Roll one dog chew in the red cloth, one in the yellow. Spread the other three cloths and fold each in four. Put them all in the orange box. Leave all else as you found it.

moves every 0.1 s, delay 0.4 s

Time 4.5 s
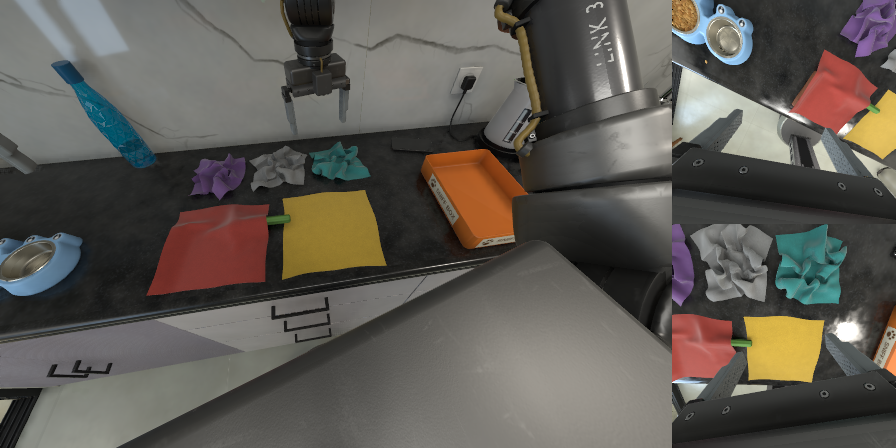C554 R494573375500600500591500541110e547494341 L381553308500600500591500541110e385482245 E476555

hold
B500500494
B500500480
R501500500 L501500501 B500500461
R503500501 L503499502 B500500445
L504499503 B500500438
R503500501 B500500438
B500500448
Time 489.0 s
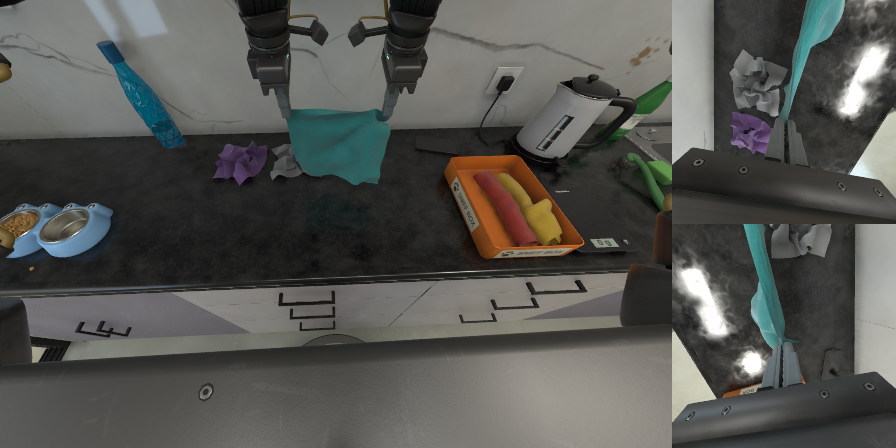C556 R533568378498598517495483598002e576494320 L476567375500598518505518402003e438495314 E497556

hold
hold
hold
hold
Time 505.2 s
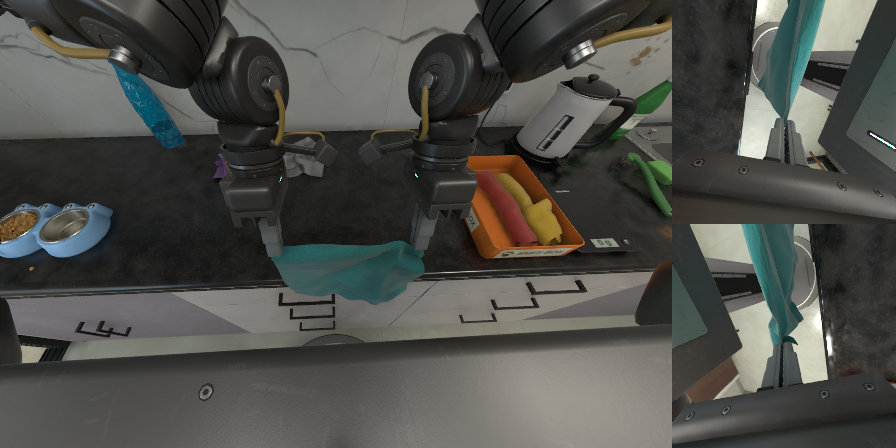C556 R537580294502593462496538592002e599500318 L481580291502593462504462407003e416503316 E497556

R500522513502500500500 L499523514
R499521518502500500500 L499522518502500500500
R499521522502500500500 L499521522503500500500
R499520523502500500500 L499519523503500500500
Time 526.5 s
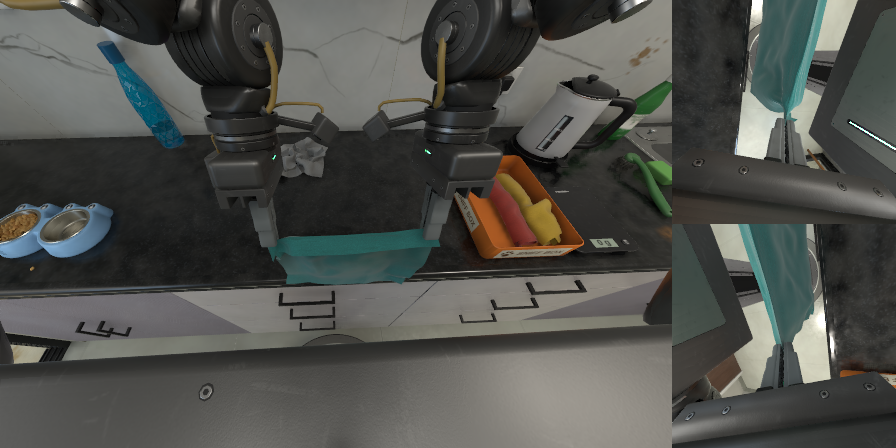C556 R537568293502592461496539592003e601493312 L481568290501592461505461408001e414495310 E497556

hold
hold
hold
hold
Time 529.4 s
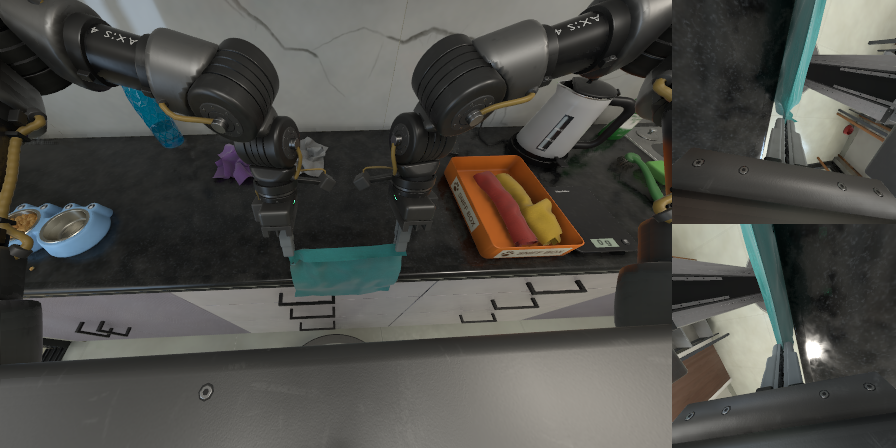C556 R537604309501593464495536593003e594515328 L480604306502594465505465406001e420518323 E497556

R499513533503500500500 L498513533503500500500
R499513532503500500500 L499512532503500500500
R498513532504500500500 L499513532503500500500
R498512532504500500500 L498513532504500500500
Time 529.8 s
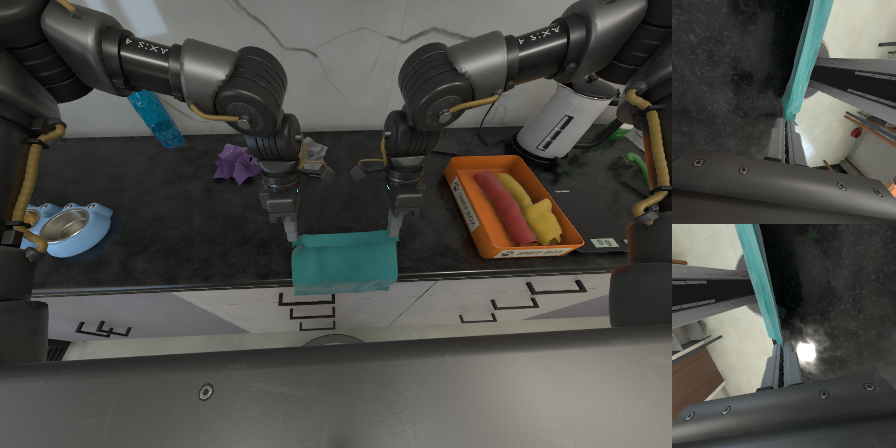C556 R536609322502595468495532595003e590518330 L480609319502595468505468405001e423520325 E497556

R498512532503500500500 L498512532504500500500e512504503
R499512532503500500500 L498511532503500500500e514504503
R499512531503500500500 L499511531503500500500e515505503
R499511529503500500500 L499511529503500500500
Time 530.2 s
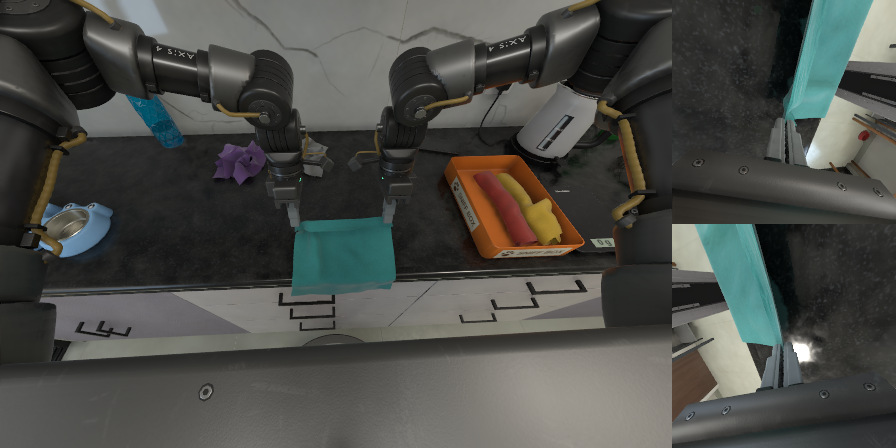C556 R535614334501596472495528596003e586521332 L479614331502596471505471404001e426523326 E497556

R498510526503500500500 L499510526503500500500
R498509524503500500500 L498509524
R499508522 L499508522502500500500
R499508521502500500500 L499508521502500501500
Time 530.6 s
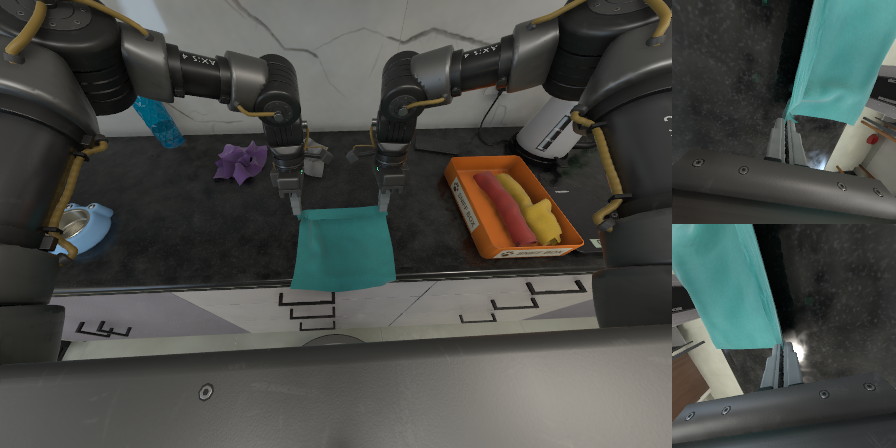C556 R535619347501597475495525597003e580524334 L479619344502597475505475403001e432525327 E497556

R500508519502500500500e488504502 L500508520502500501500
R499507518 L499508518502500500500
R499506517502500500500 L499506516
R499505514 L498505514502500500500
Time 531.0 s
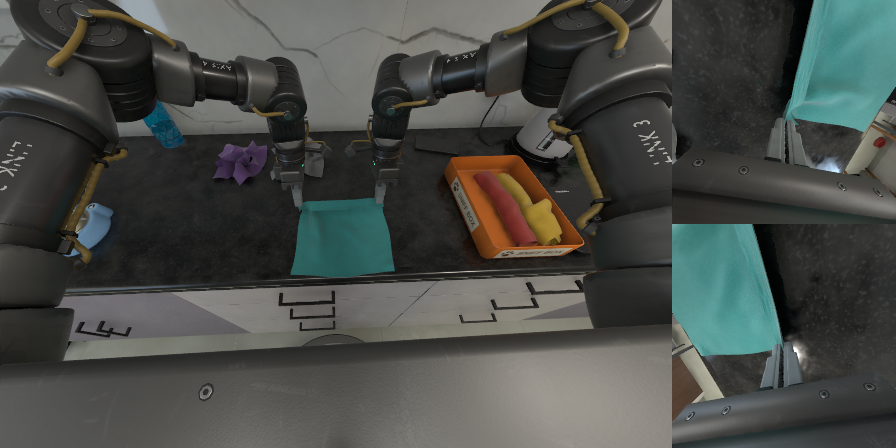C556 R534623356501597477495523597003e576527335 L478622353502597478504478403001e437528328 E497556

R499504511 L500504511
R500503506501500500500 L500503507
hold
L500500500
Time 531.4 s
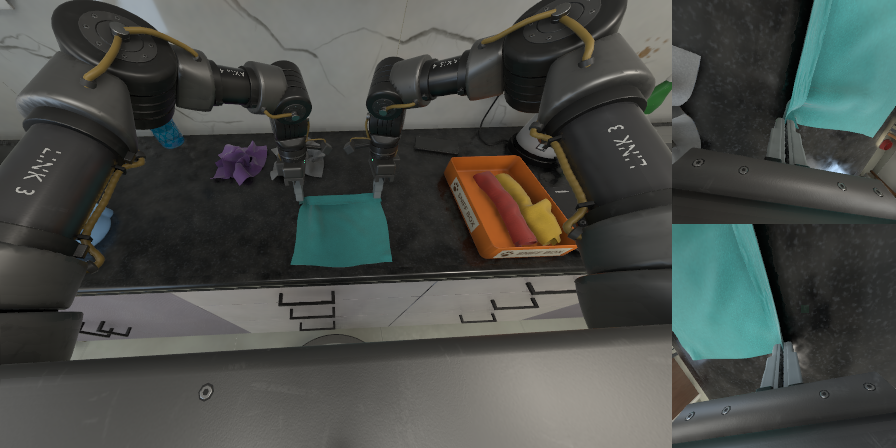C556 R534626363501598479495521598003e571529336 L478625360501598479505479402001e441531329 E497556

hold
hold
hold
R500500501500500500505 L500500500500500500510
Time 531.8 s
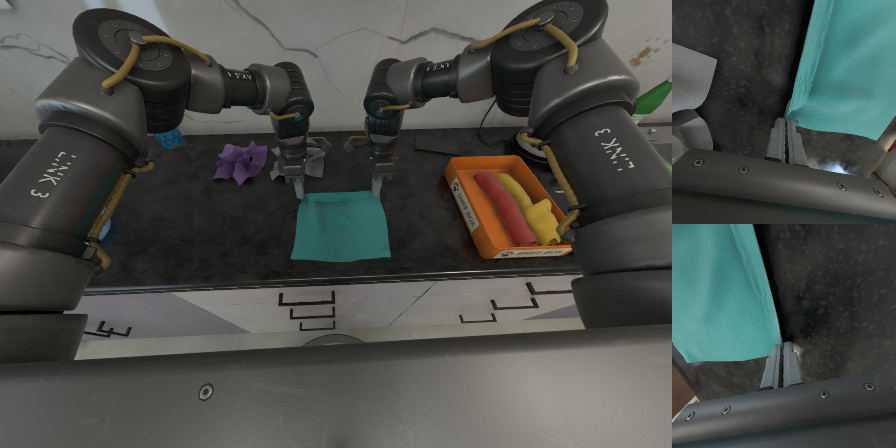C556 R534627365501598480495520598003e570530336 L478626363501598480505480402001e442532329 E497556

R500499501500500500511 L499500501501500500512
R500499501
R500499502501500500504 L499500501500500500508
L499499501500499500500
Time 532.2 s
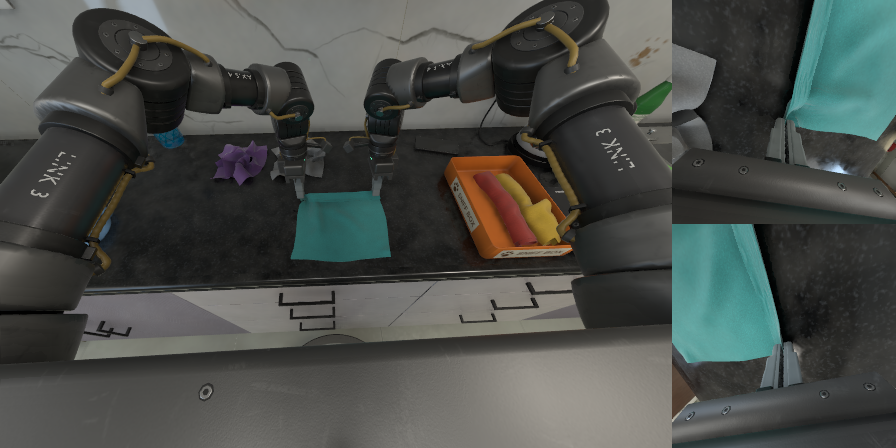C556 R534627365501598480495520598005e570530336 L478626362501598480505480402001e442532329 E497556

R501499502 L499500502
R501500503 L499500503501500500500
R500500505501500500500 L499500504
R500500506 L500500505501500500500
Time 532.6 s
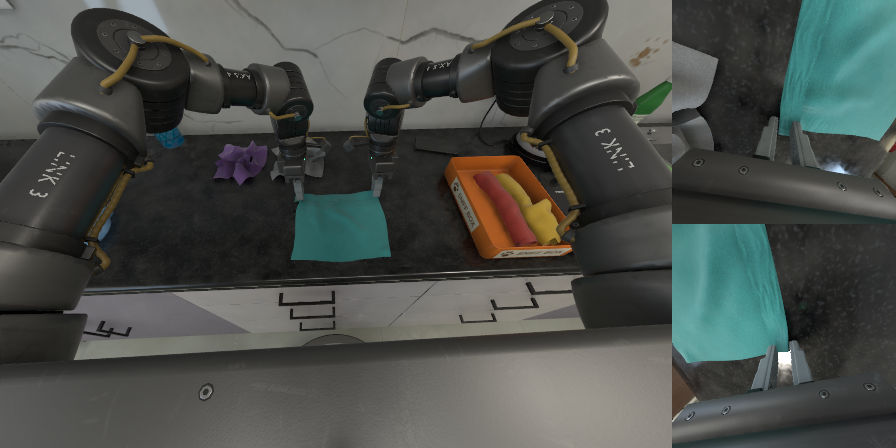C556 R534626366501598481495519598018e570530336 L477626363501598481505481402018e442532329 E497556

R500500507502500500500 L500500507502500500500
R500500508502500500500 L500500508
R499501508502500500503 L499500509502500500500
R499500509503500500500 L499500509503500500500
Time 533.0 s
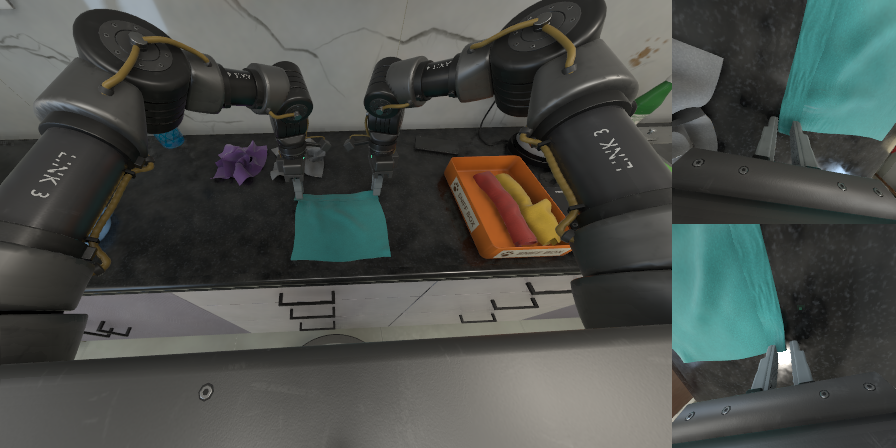C556 R534626368501598482495518598018e569530336 L477626364501598482505482402018e443532329 E497556

R500500509503500500500 L498500509503500501503
R500499510504500501500 L499499510504500501500
R500499511504500501500 L499499511504500500504
R500498513505500500500 L499498513506500500500
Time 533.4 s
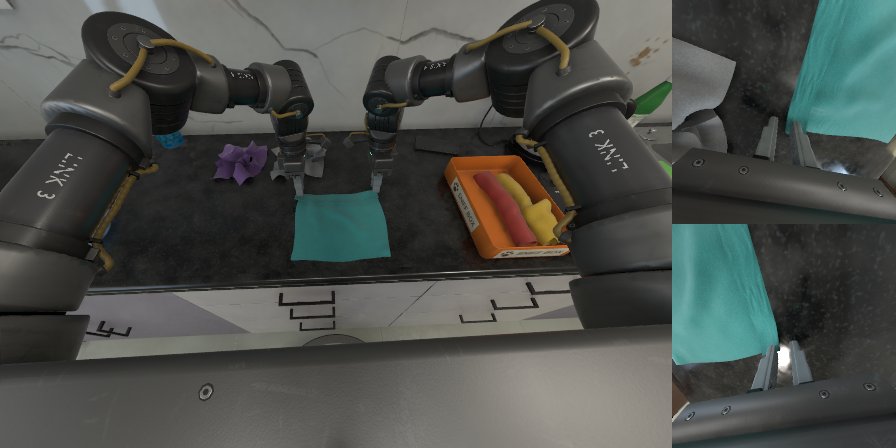C556 R534627371501599485495515599021e568531336 L477627368501599485505485401018e444533329 E497556

R500497513506500500503 L499498513506500500500
R499496511506500500500 L499497511506500500500
R500495507505500501505 L499495507505500500506
R500493503504500500500 L500492502504500500500
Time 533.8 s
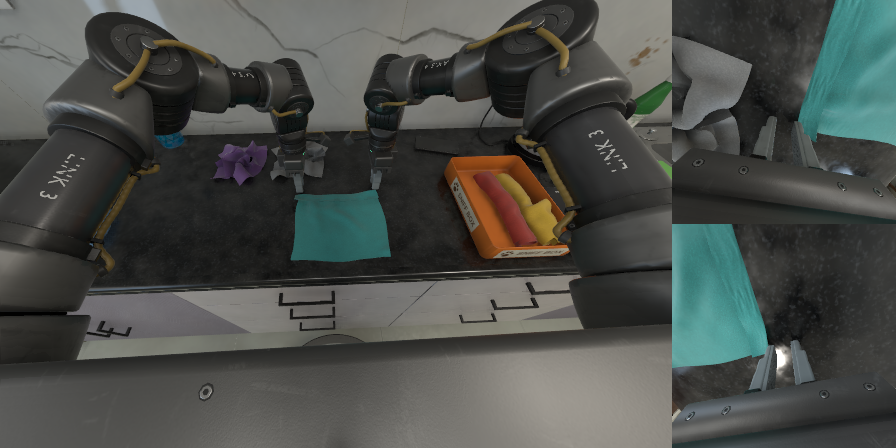C556 R534626375500599490495510599021e568531336 L476626372501600490505490401022e444533329 E497556

R501489499503500500506 L500488499503500500506
R500484496502500500500 L500484497502500500500
R500481496502500500504 L500481496502500500505
R500482496 L500483495
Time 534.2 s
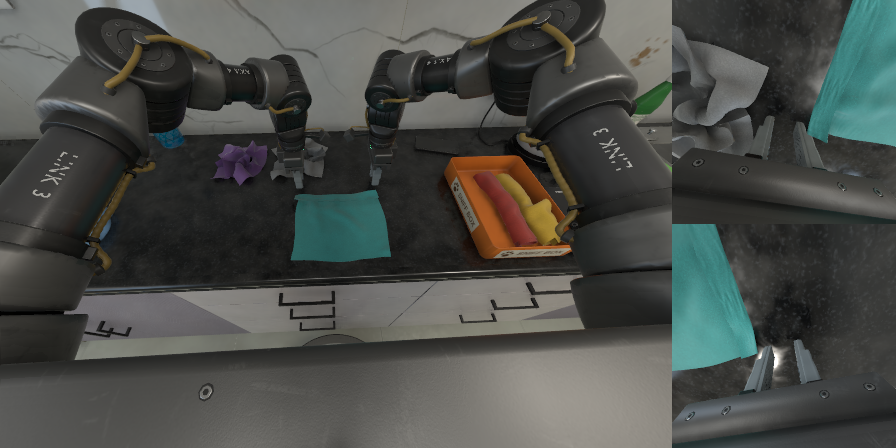C556 R534624378500600497495503600029e570529336 L476624375500600497505497400028e442531329 E497556

R501486496501500500500 L500485496501500500500e498484496
R500491498 L500491498e500489497
Le501496499
R500499500
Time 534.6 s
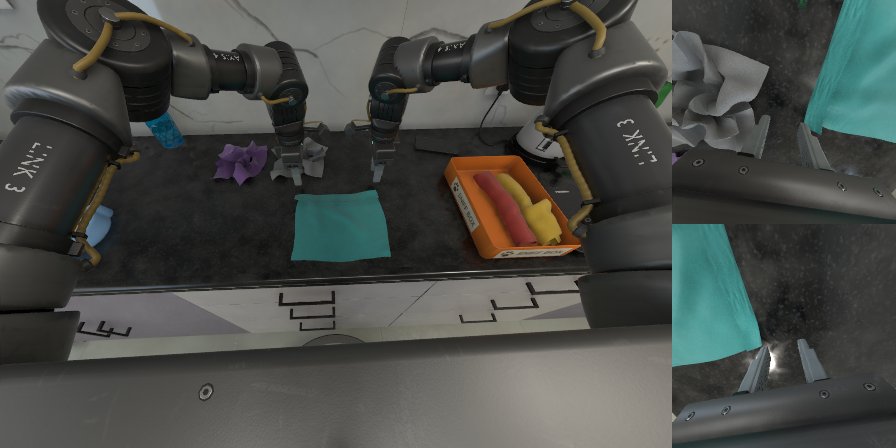C556 R534618377500600500495500600039e572524334 L476618374500600500505500400039e439526328 E497556

hold
hold
R497501492500500500493 L503501492500500500492
R493502484500500500484 L507502485500500501483
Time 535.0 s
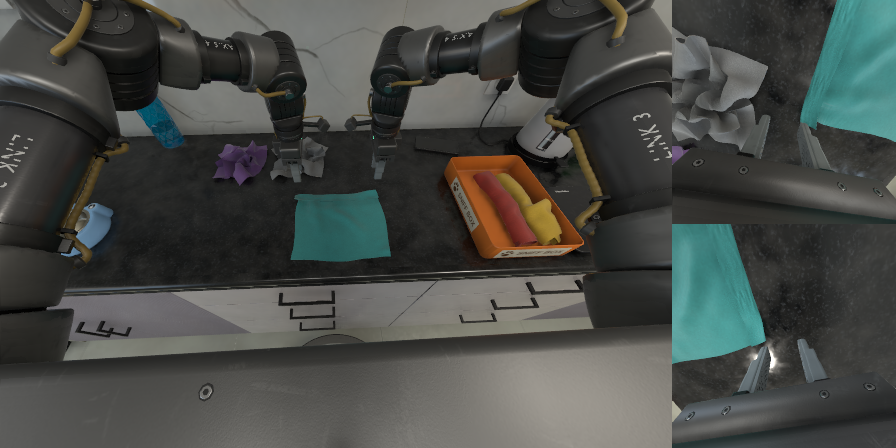C556 R534616377500600500495500600039e573522334 L476616373500600500505500400039e439523327 E497556

R490503477 L510503479
R490503476500500500477 L511504477500500500483
R490505475 L511505476
R491506476500500500474 L510506477499500500500
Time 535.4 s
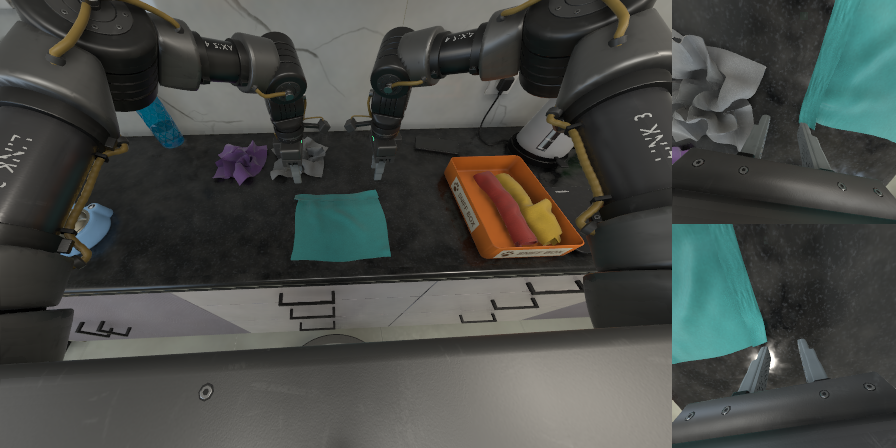C556 R533616374500600500495500600039e574522334 L477616371500600500505500400032e438523327 E497556

R493508478 L508507479
R495510479500500500486 L507510480499500500495
R496513480 L506513481500500500500
R497515482 L505514482
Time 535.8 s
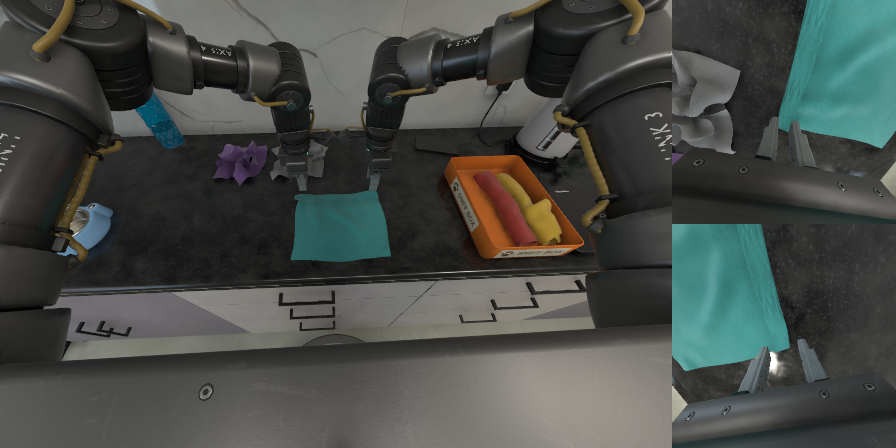C556 R529618365500600500495500600025e576523334 L482618362500600500505500400015e437523327 E497556

R498514485 L503514485
R498513489 L502513490
R499511495 L501511496
R499510500 L501509500e503504501
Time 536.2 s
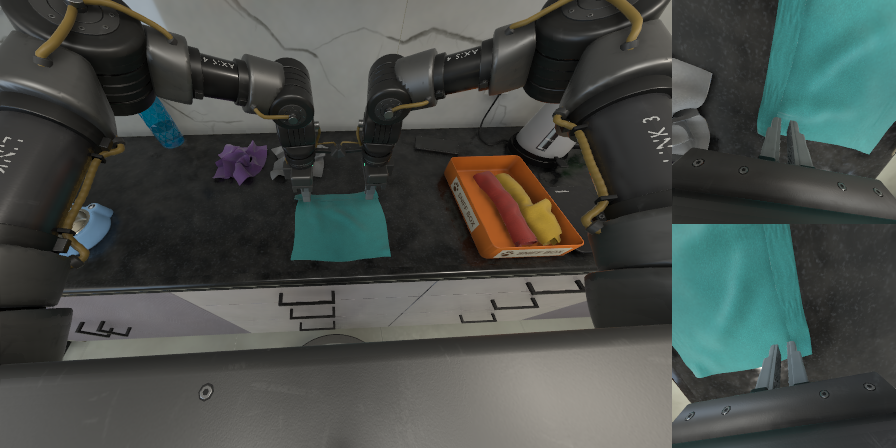C556 R527623357500600501495499600011e577525334 L484623355500600500505500400010e436526328 E497556

R500507504 L500507503e503503501
R500505505 L500505505e502501500
R500502507e496499500 L500503507
R499501509 L500501509
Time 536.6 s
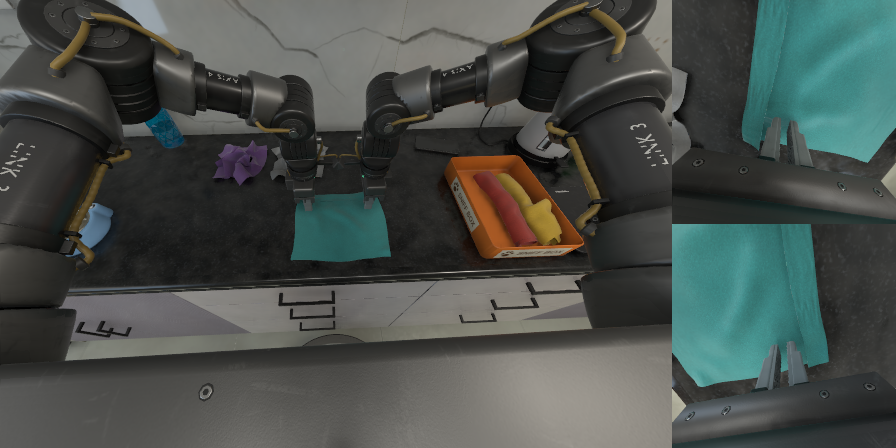C556 R527627354500600500495500600011e577528335 L485627352500600500505500400010e436529328 E497556

R499499512 L499499512
R500500514 L498500514500500500497
R500500517 L498500517
R500500519 L499500519
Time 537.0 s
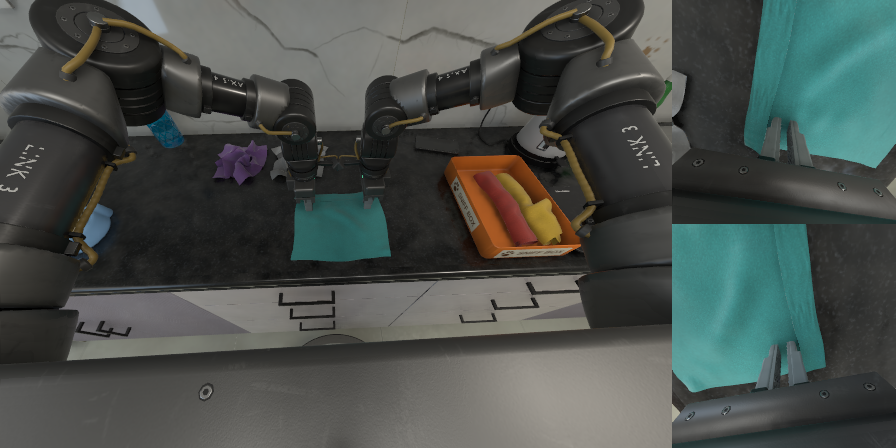C556 R526628357500600500495500600011e576529335 L485628355500600500505500400010e437529328 E497556

R499500520 L499499520500500500505
R499499519 L499500519
R499499518 L498500517
R500499516 L498500516
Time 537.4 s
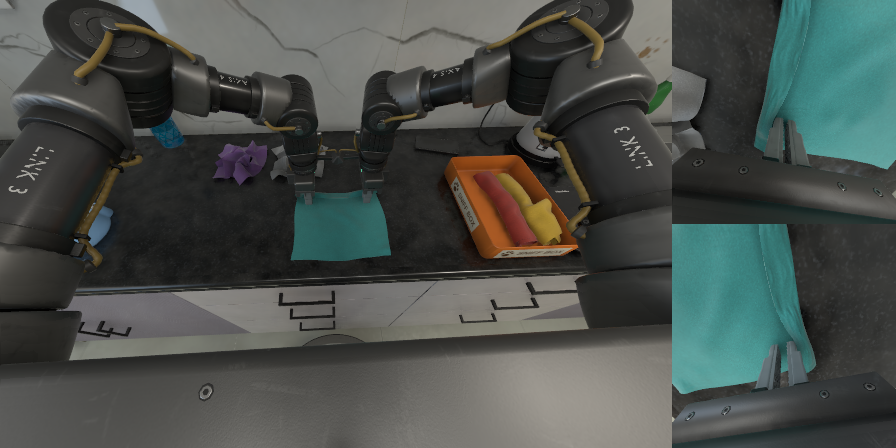C556 R526628363500600500495500600011e573530336 L484628361500600500505500400005e439530329 E497556

R500500513 L499499513
R501499510500500500504 L499499510501500500505
R502496507 L498496506
R503491504500500500513 L496492505500500500509
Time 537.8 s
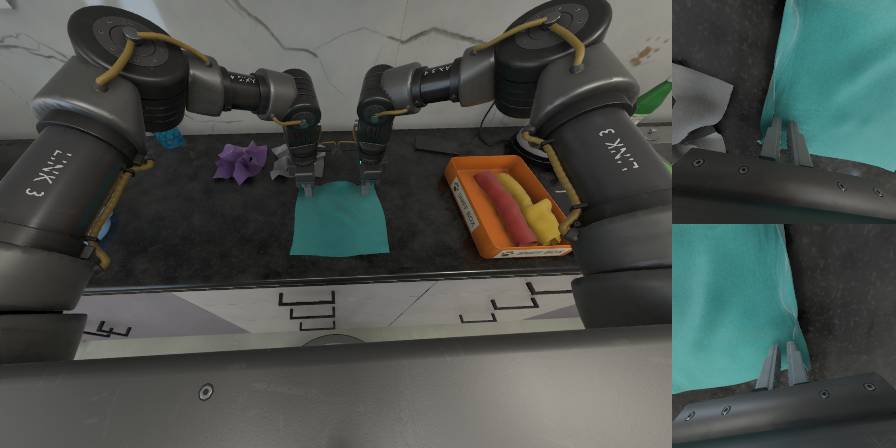C556 R526628370500600500495500600011e570531336 L483628368500600499505499400010e443532329 E497556

R505486503 L494486503
R507482503500500500506 L493482502500500500506
R507482502 L493481501
R505484501 L494484501
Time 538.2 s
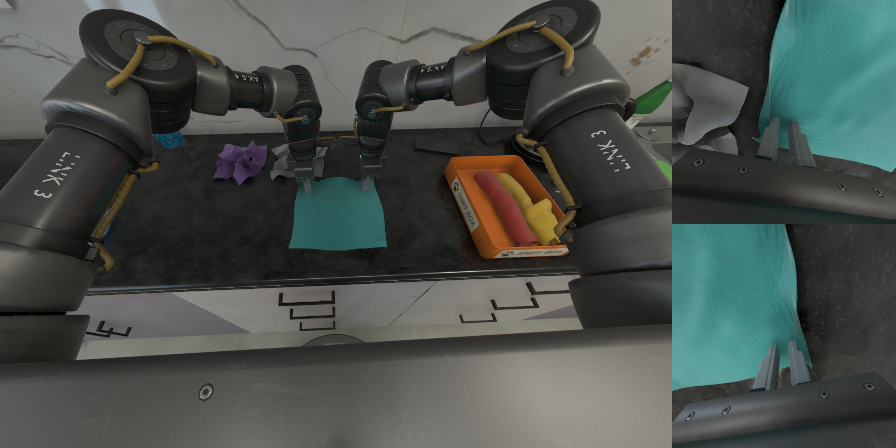C556 R527627373500600500495500600024e569531336 L483627371500600500505500400024e444532329 E497556

R503490501 L496491500
hold
hold
hold
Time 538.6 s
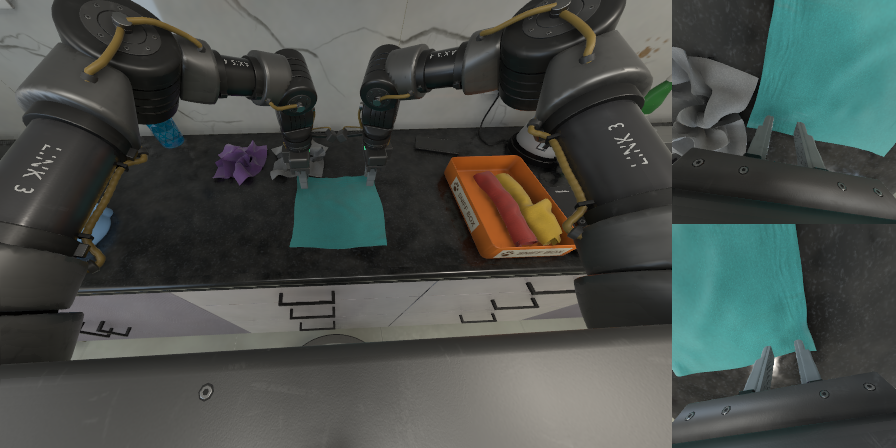C556 R529620374500600500495500600030e571527335 L480620372500600500505500400030e442527328 E497556

R503503491500500500503e506496499 L498502492500500500503
R505505481500500500506 L496505483500500500505
R508507473 L495507475
R508508469 L495508472500500500508e479496498
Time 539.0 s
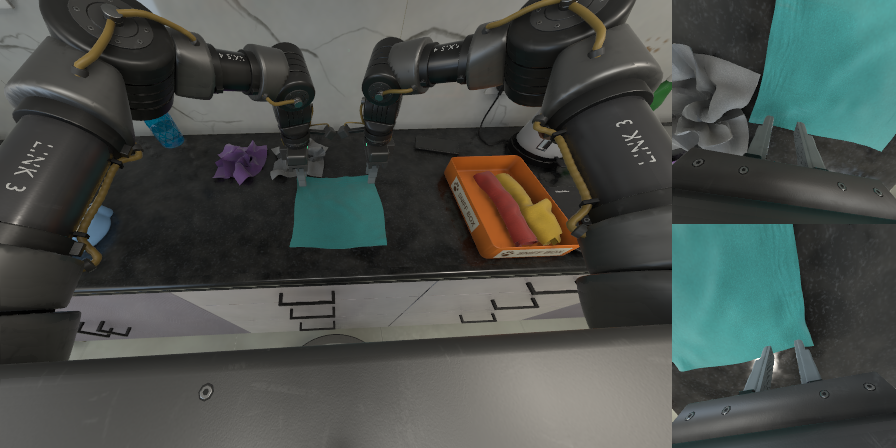C556 R529619375500600500495500600030e571526335 L480620372500600500505500400030e442527328 E497556

R509510468 L495509471
R508510470500500500503 L495509473500500500509
R506509477 L496509478500500499500
R504509483 L496509484
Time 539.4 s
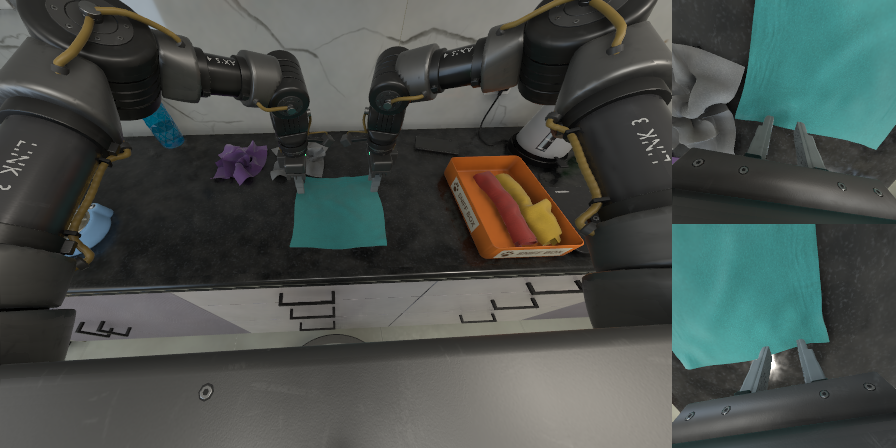C556 R532622366500600500495500600036e578525334 L478622364500600500505500400030e435526328 E497556

R502508490 L498509491
R501508495 L500508496
R501507498 L501507498
R501506499 L500506499
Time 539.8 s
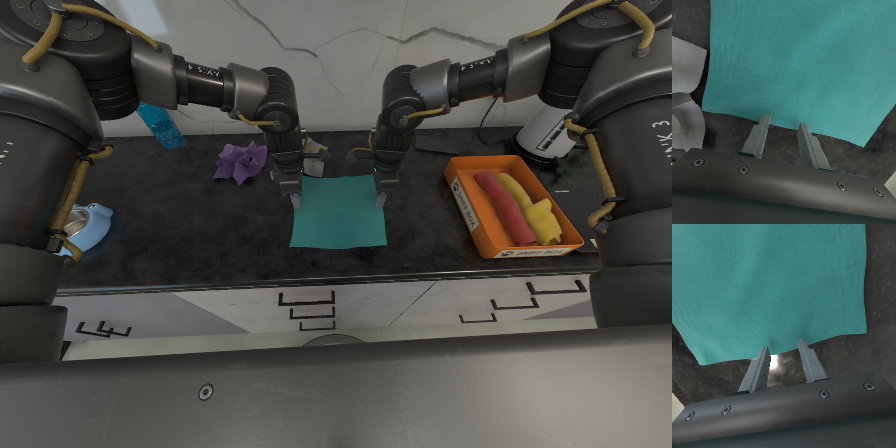C556 R535626356500600500495500600039e584527334 L476626355500600501505500400039e429527327 E497556

hold
hold
R499500500
L500500499
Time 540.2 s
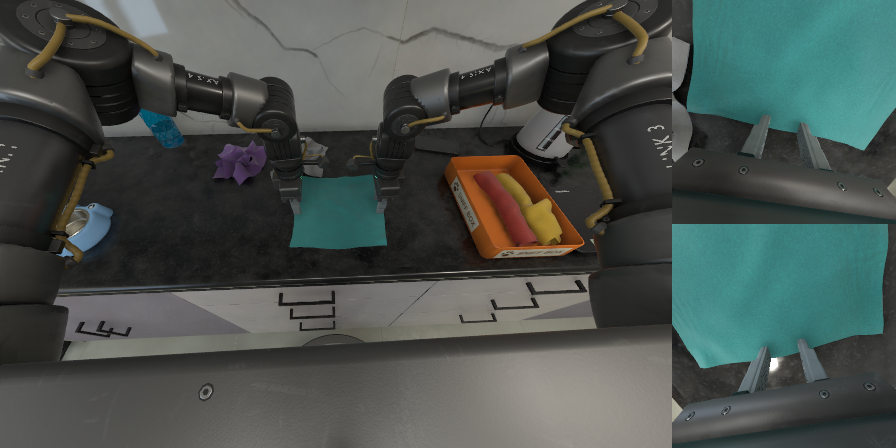C556 R535629355500600500495500600039e584529334 L476628354500600500505500400039e428529328 E497556

hold
R500501500 L500501500
R500502500 L500502500
R500504500 L500504500
R500505500 L500505500
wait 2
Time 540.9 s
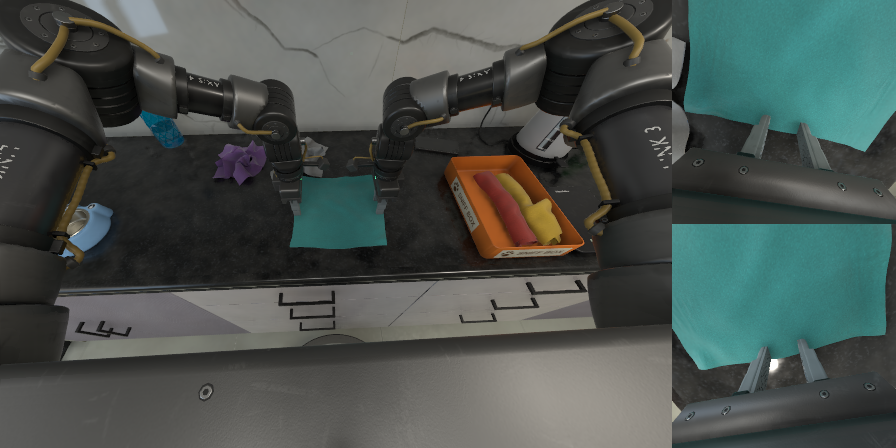C556 R535629355500600500495500600039e584529334 L476629354500600500505500400039e429529328 E497556

R500504500500500500496 L500505500500500500495
hold
L500504500
hold
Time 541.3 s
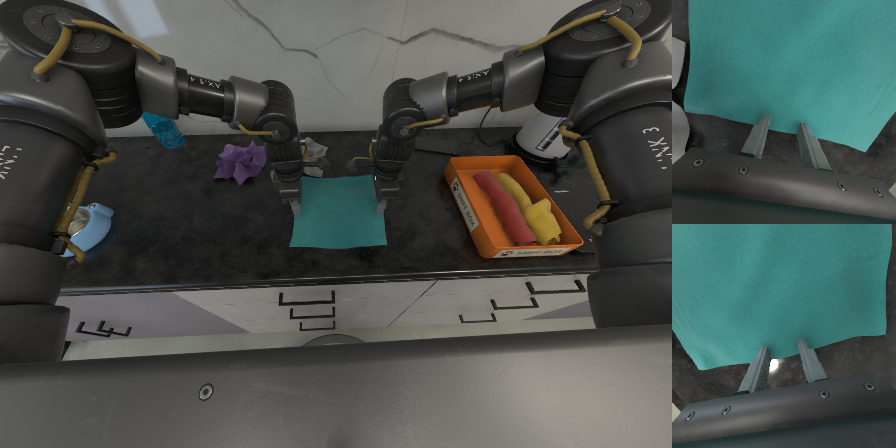C556 R535629355500600500495500600039e584529335 L476629354500600500505500400039e429529328 E497556

hold
R500505500
hold
R500504500
hold
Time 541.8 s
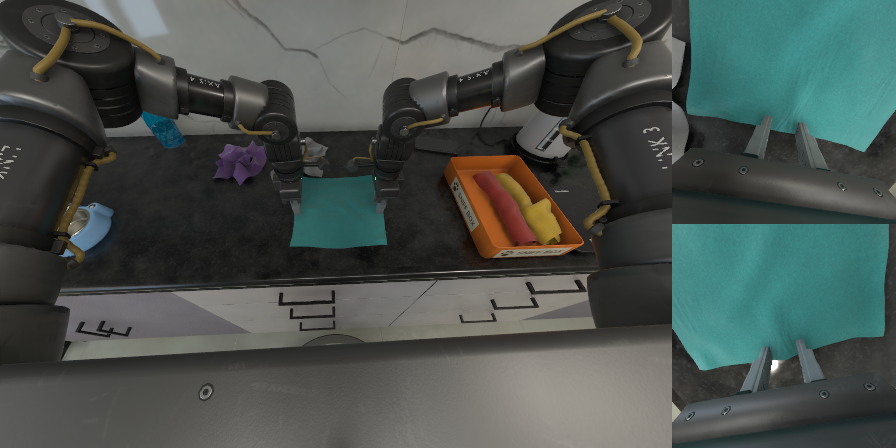C556 R535629355500600500495500600035e584529335 L476629354500600500505500400034e428529328 E497556

L500505501
R500505500500500500495 L500505501500500500495
hold
R500504501 L500504501
hold
R500505501500500500495 L500505501500500500496
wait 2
R501504501 L499504501
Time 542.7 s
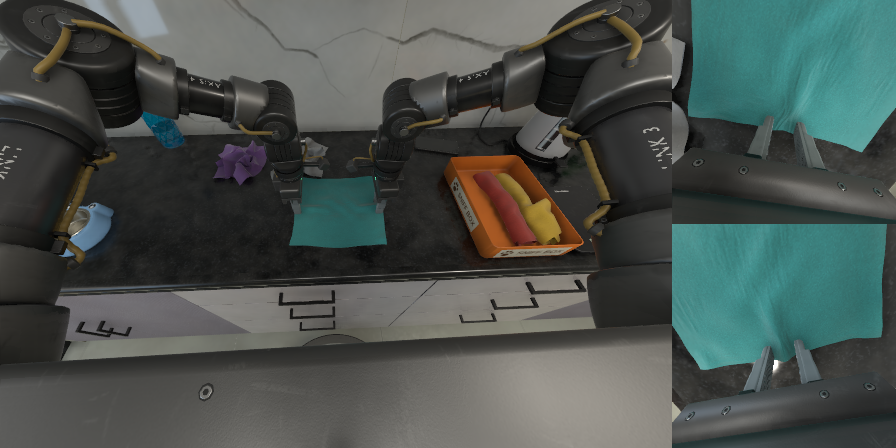C556 R535629355500600500495500600030e584529335 L476629354501600500505500400029e429529329 E497556

R501504501500500500496 L499504501499500500495
hold
R500505501 L500505500
hold
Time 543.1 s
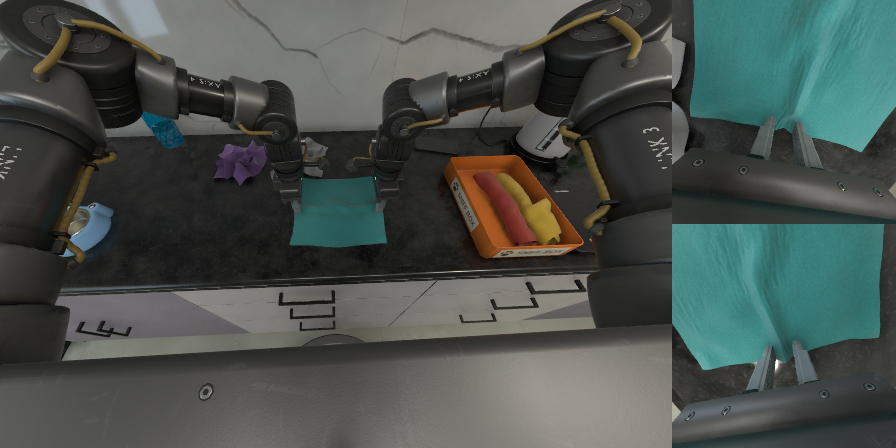C556 R535629355500600500495500600025e584529335 L476629354501600501505501400026e429529329 E497556

R500504501500500499495 L500504500500500501495
hold
L500505501
R501505500
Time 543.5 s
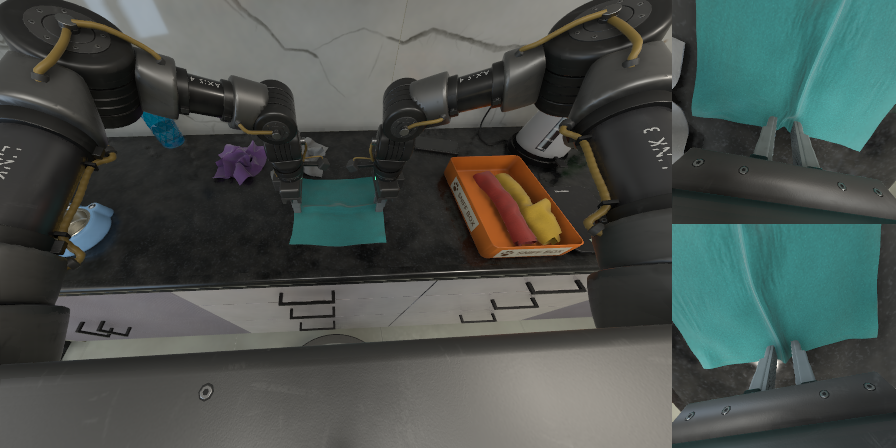C556 R535629355500600501495499600021e584529335 L476629354501600500505500400021e428530329 E497556

R501505500500500500495 L500505501500500500495
hold
hold
hold
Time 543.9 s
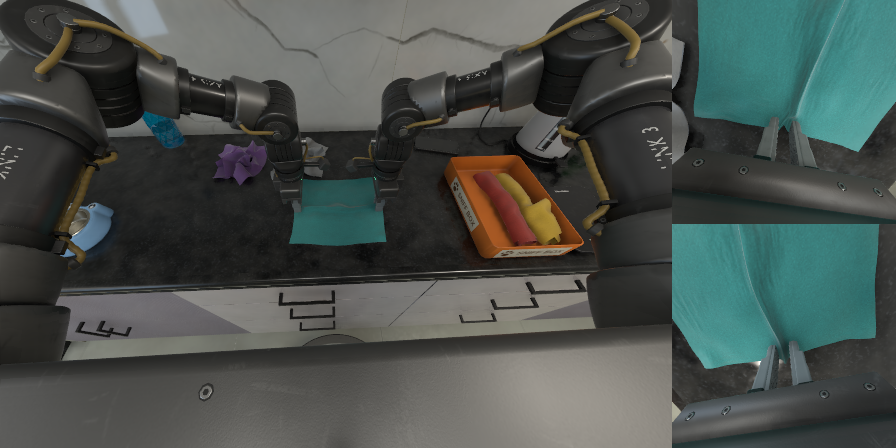C556 R535629355501600501495499600016e584529335 L476629354500600500505500400016e429529329 E497556

R500504501500500500494 L499504501500500500494
R500505501500500500494 L499505501500500500494
L499505501500500500495
hold
R501504501
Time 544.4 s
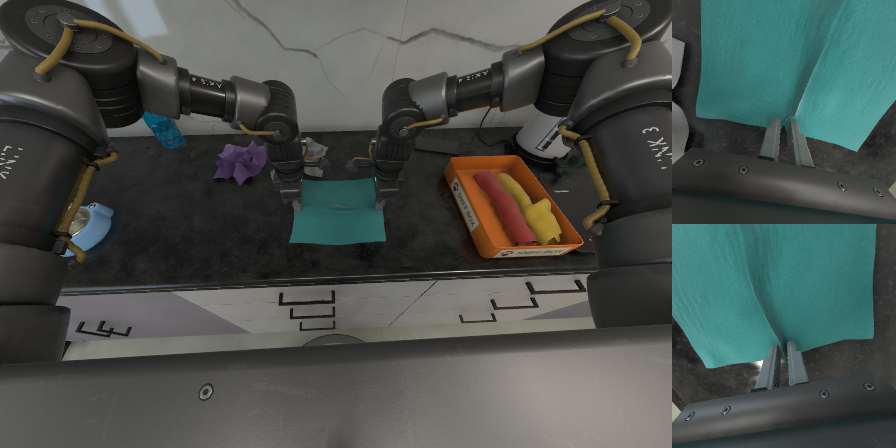C556 R535629355500600501495499600005e584529335 L476629354500600501505501400005e429529329 E497556

hold
hold
R501505501
hold
hold
